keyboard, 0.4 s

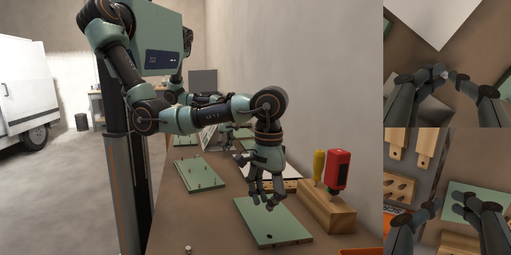R 161 311 468, 0 100 0, -39 0 92, 13, tips 0 -16 146, 12 15 147, -12 14 146. L 160 400 1095, 0 100 1, -77 0 -64, 3, tips 0 10 145, 12 -11 146, -12 -9 147. Base. Camera 458, -1 25 97, 100 4 0

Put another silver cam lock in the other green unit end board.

L> d56 r17 w18 i2 e23 j1 x3
